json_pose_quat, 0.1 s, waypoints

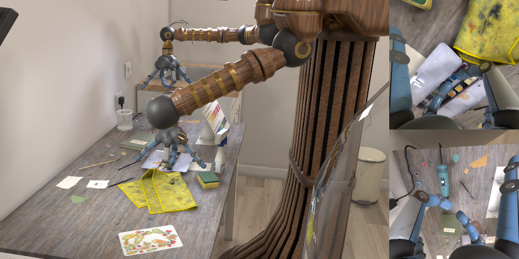R 561 -661 214, 0 0 -100, -55 84 0, 21, tips 0 -20 163, 144 0 160, 0 20 163, -146 0 157. L 488 -76 18, 0 2 -100, 16 99 2, 21, tips 0 20 163, 142 0 161, 0 -20 163, -145 0 159. Base. Camera 342 1567 749, 3 -95 -33, -100 -4 3
{"right": {"position": [0.561, -0.661, 0.214], "rotation": [0.002, 0.285, -0.958, -0.001], "gripper": 0.021, "thumb": [0.000, -0.020, 0.163], "index": [0.144, 0.000, 0.160], "middle": [0.000, 0.020, 0.163], "ring": [-0.146, 0.000, 0.157]}, "left": {"position": [0.488, -0.076, 0.018], "rotation": [0.001, 0.078, 0.997, 0.010], "gripper": 0.021, "thumb": [0.000, 0.020, 0.163], "index": [0.142, 0.000, 0.161], "middle": [0.000, -0.020, 0.163], "ring": [-0.145, 0.000, 0.159]}, "base": [0.000, 0.000, 0.000]}

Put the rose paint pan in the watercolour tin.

{"right": {"rotation": [0.001, 0.290, -0.957, -0.002], "gripper": 0.020, "thumb": [0.000, -0.020, 0.162], "index": [0.147, 0.000, 0.156], "middle": [0.000, 0.020, 0.162]}, "left": {"position": [0.482, -0.086, 0.051], "rotation": [0.002, 0.035, 0.999, 0.010], "index": [0.145, 0.000, 0.158], "middle": [0.000, -0.021, 0.163], "ring": [-0.145, 0.000, 0.158]}}
